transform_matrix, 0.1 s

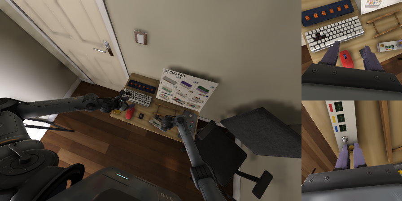R 347 -50 43, 0 0 -100, 98 -17 0, 15. L 405 250 201, 51 -29 -81, -50 -87 0, 60. Base. Camera 213 19 902, 34 12 -93, 34 -94 0
right matrix: 0.174 0.985 0.003 0.347 0.985 -0.174 0.001 -0.050 0.002 0.003 -1.000 0.043; gripper: 0.015
left matrix: 0.701 -0.497 0.512 0.405 -0.402 -0.868 -0.292 0.250 0.589 -0.001 -0.808 0.201; gripper: 0.060
base: 0.000 0.000 0.000

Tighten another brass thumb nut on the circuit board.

right matrix: 0.623 0.782 0.003 0.347 0.782 -0.623 0.000 -0.049 0.002 0.003 -1.000 0.043; gripper: 0.000
left matrix: 0.701 -0.497 0.512 0.405 -0.403 -0.868 -0.292 0.250 0.589 -0.002 -0.808 0.201
